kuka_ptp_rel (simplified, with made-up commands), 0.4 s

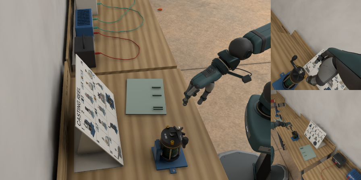R joints -37 -16 117 25 0, 421 294 280, 23 18 -96, 76 58 29, 32, tips 15 14 124, 16 80 125, 6 44 74. Torso joints 476. Base. Camera 457 1038 969, 17 -73 -66, -97 -22 0

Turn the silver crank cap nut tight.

END
